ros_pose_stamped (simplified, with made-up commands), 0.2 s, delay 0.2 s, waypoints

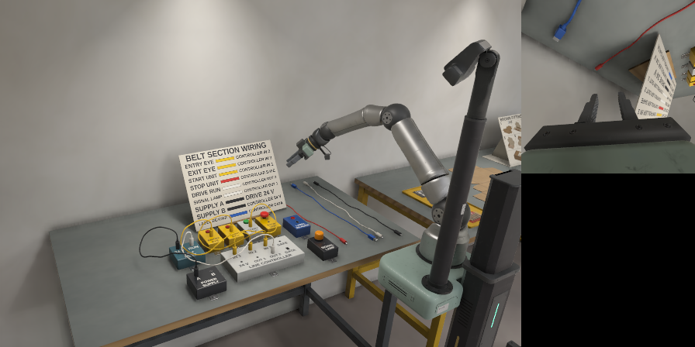R 760 147 164, 41 58 -71, -82 58 1, 36. Base. Camera -738 1179 882, 79 -47 -39, -50 -87 3
pose: {position: {x: 0.7603, y: 0.1470, z: 0.1637}, orientation: {x: -0.424, y: 0.820, z: 0.179, w: 0.340}}
gripper: {position: 0.0363}
base: {forward: 0.0000, left: 0.0000, turn_left: 0.000}

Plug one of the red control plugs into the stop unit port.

pose: {position: {x: 0.8310, y: 0.1700, z: 0.1087}, orientation: {x: -0.361, y: 0.830, z: 0.165, w: 0.392}}
base: {forward: 0.0000, left: -0.0004, turn_left: 0.000}
